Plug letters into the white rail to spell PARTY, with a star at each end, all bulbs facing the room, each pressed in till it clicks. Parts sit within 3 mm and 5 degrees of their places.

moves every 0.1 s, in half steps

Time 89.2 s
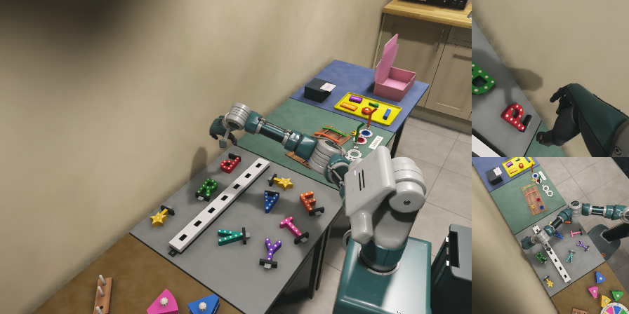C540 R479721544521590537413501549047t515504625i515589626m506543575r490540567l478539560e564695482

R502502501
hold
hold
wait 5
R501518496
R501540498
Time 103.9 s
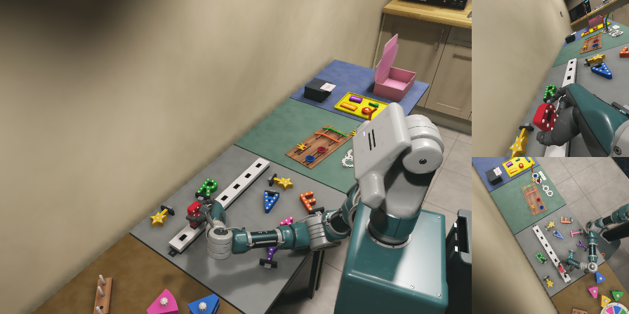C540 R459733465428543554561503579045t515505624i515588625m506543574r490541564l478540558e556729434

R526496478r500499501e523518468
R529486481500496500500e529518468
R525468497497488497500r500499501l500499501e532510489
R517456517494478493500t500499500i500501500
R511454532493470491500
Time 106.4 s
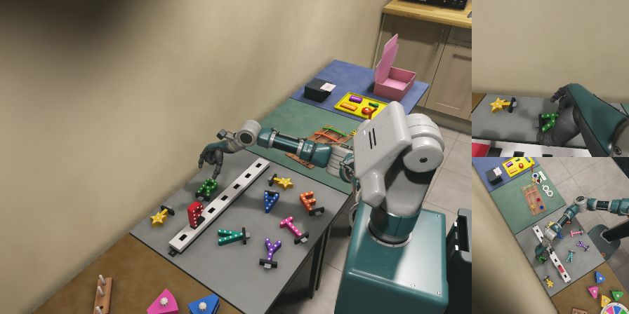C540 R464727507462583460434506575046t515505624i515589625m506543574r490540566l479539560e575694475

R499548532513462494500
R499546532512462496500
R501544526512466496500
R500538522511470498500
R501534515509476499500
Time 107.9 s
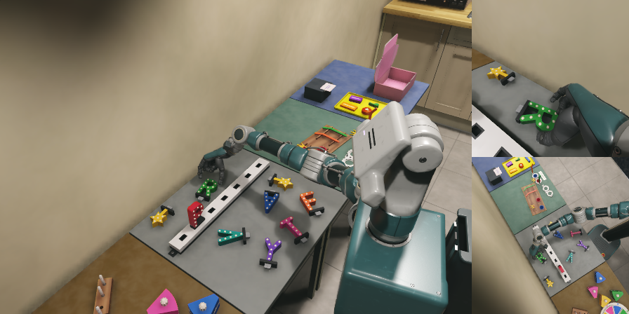C540 R464747516481589459410501544046t515505624i515589625m506543574r490540566l479539560e556695471

R503528499
R501526498
R501522496t500502500i500496500
R501518496t500504500i500494500
R501514496t500504500i500494500
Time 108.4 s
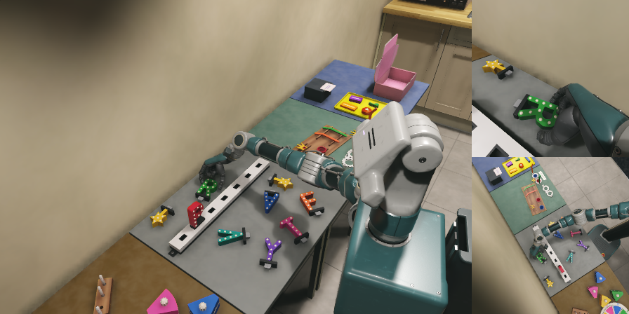C540 R464754516481590460410501544041t515507624i515584625m506543574r490540566l479539560e554696470

Rt500504500i500494500
Rt500504500i500495500
Rt500504500i500495500
R503498497t500504500i500495500
R503498497t500504500i499500500
Rt500503500i500497500
Rt501507499i501492499m500500498r500501498l500500498
Rt501510499i502488498m500500497r500500497
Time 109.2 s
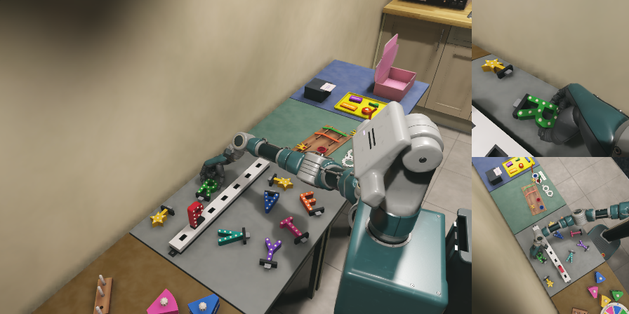C540 R464755516481590460410501544033t515512624i515577625m506543572r490540564l479539558e553696469

Rm500500497l501500497
Rt500512499i501488499m500500497r500500497
Rm500500497r500500497l501501497
Rm500500497r500500497
Rm500500497r500500497l500500498
Rm500500497r500501497l500500498
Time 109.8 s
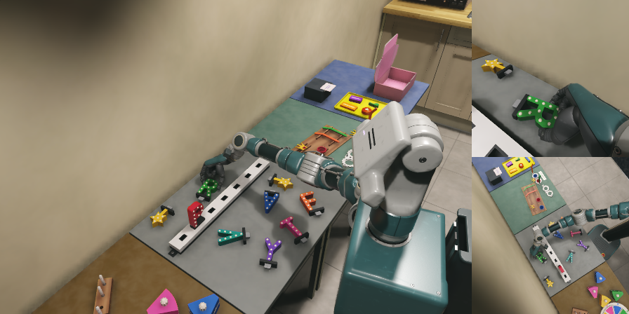C540 R464755516481590460410501544032t515512624i515577626m506543567r490540560l479540554e553696470

R504496495
Rm500500497r500501498l500501498
hold
hold
R500474494506496500500m500501499r500501499l500501499
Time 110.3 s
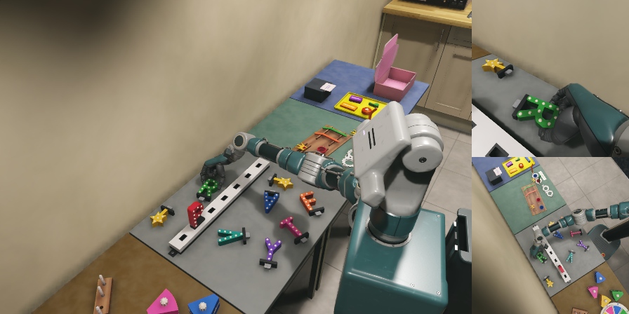C540 R465754516481590460410501544032t514512624i515577626m506543564r490541557l478541552e554697470

R502452490511490500500
R506438485520484499500
R508438479526478499500t502512499m500501500r500501499
R507440477530476501500
R507442477530474501500
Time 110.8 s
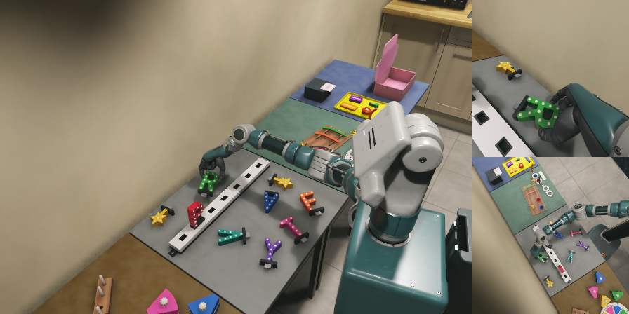C540 R466741514486596475405494530033t515512624i515577626m506545563r490542556l478541551e563695473

R509444478531474503500
R509446478530474505500e533482515
R509452478530474505500
R508456479528474504500
R508464479528474504500
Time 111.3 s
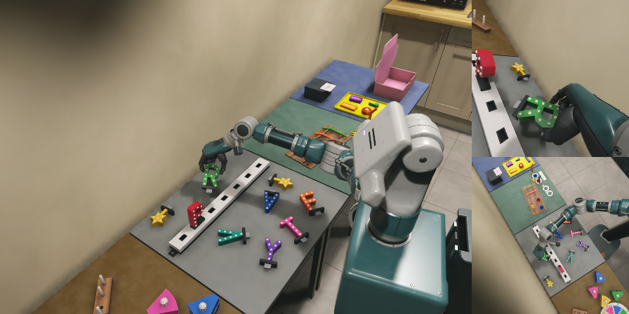C540 R467729510486599498401486505033t515512624i515577626m506545563r490543556l478541551e572691476

R510470480530474505500
R512480479530474505500
R512484479530474505500
R512488479531474503500
R510488478532476506500
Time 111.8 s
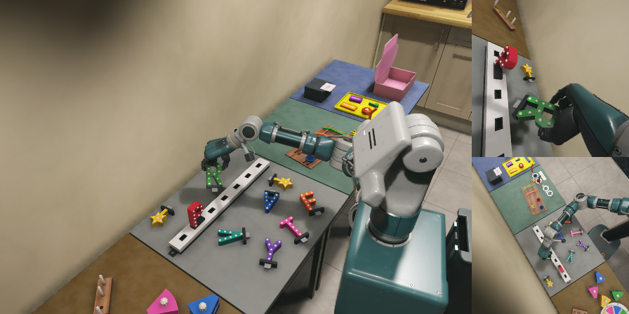C540 R470724507479596521404484479033t515512624i515577626m506545563r490543556l478541551e579688477

R512490479531476508500
R515492478529476509500
R514492480529476509500
R514494480531476510500
R514498480531476510500
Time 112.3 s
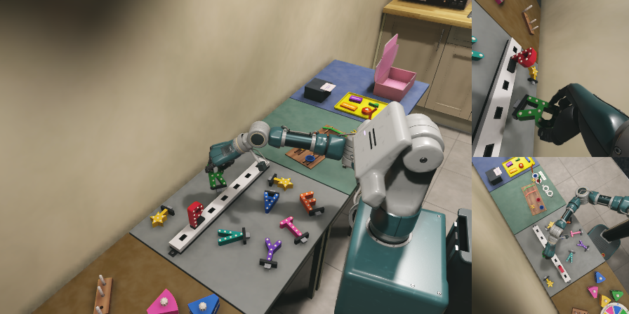C540 R472722503466585540412485455033t516512624i515577626m506545563r490543556l478541551e588686478

R515500478531476510500
R517504479531476510500
R518508477531476510500
R519510477532478512500t500513499i501488498
R519510477531478514500
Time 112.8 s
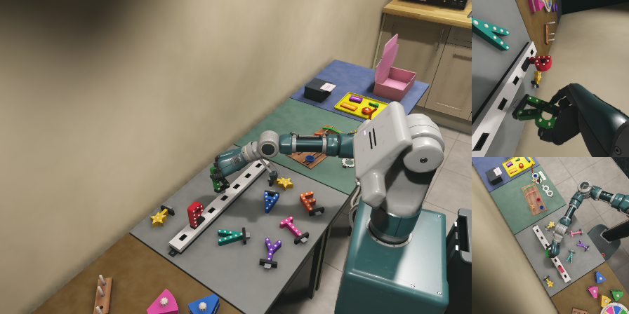C540 R476722499449568552424493435033t516512624i515577626m506545563r490543556l478541551e597681477

R519510477528480515500
R517510479526480516500
R514512482521482517500
R512514485518486514500
R509518488513490509500
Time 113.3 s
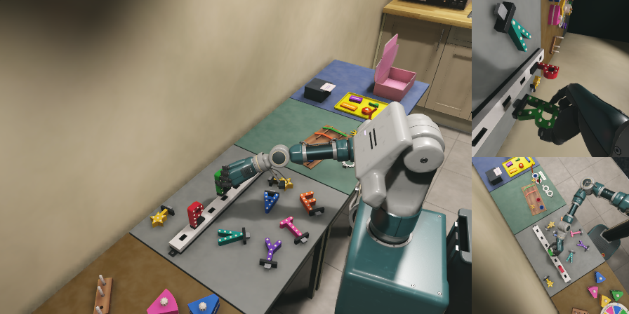C540 R479725495432549555436498423033t515512624i515577625m506545563r490543556l478541551e604682475

R505518491510494508500
R503514493507496505500
R502508494
hold
hold
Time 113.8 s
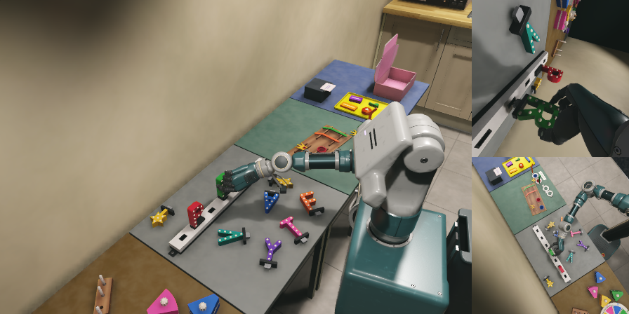C540 R480728494429544555439500421033t515512624i515577625m506545563r490543556l478541551e606690470

hold
hold
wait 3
R499500497504500501500t499512499
R496504499
R498508499504498501500
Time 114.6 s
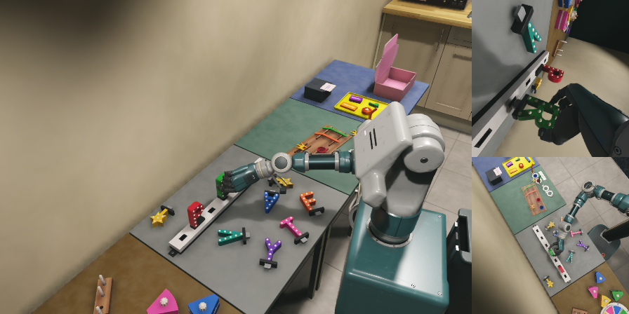C540 R480729494429543555439501421033t515512624i515576625m506545563r490543556l478541551e606691470

R499508497
R499512497
R499514497
R501514496
R501510496
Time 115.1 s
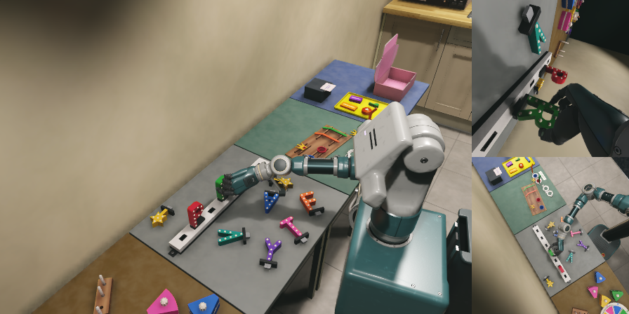C540 R479733495428542555440501420033t514512624i515576625m506545563r490543556l478541551e605696467

R501504498
hold
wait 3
Rt500506499i500494499
R501498496t501500500i500499500
Rt500499500i500501500
